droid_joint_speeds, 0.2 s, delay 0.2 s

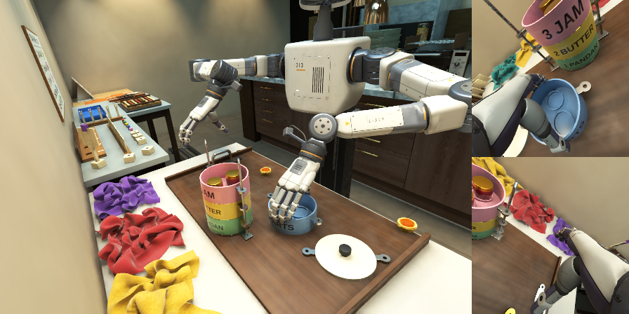R joints 94 36 -90 108 58 -87 82, 578 -112 186, 0 -1 -100, 99 -16 0, 96, tips 15 -30 112, 21 123 113, 4 123 114, -12 124 110, -29 119 91. L joints 74 57 -88 112 46 -62 62, 562 221 57, 0 0 -100, -100 8 0, 96, tips 16 22 118, 21 -116 119, 4 -115 121, -13 -111 120, -28 -106 101. Torso joints 647. Base. Camera 1019 556 488, -58 -69 -43, -73 68 -10

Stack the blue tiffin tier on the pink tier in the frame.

[0.00, 0.00, 0.00, -0.01, 0.00, 0.00, 0.00, 0.00, 0.000, 0.000, 0.000, 0.000, 0.000, 0.000, 0.000, 0.000, 0.000, 0.000, 0.000, 0.000, 0.000, 0.000, 0.000, 0.32, 0.01, 0.23, 0.06, 0.45, -0.34, -0.21, 0.00, 0.000, 0.000, 0.000, 0.000, 0.000, 0.000, 0.000, 0.000, 0.000, 0.000, 0.000, 0.000, 0.000, 0.000, 0.000, 0.000, 0.000, 0.000, 0.00]
